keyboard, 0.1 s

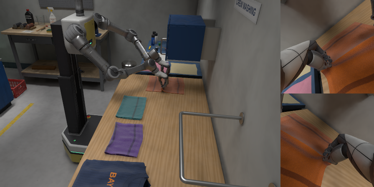R 209 896 1658, 7 100 -1, 98 -7 -17, 0, tips 17 40 135, 24 57 136, 6 55 136, -12 51 131. L 245 896 1869, 7 100 -1, -98 7 17, 0, tips 17 -42 135, 26 -55 136, 7 -55 136, -12 -52 131. Base. Camera 1749, 0 51 86, 100 -1 0

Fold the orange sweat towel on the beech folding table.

R> a5 r7 l1 L> a5 r7 w1 l1
